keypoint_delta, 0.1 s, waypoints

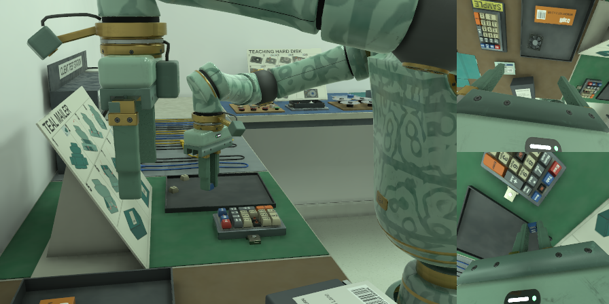R -42 331 938, -1 100 0, -55 0 -83, 18. L -96 151 478, 0 100 0, -3 0 100, 110. Base. Camera 408, 0 27 96, 100 0 0

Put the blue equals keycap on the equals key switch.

R523509455479500501520501498 L500501499 B500499500
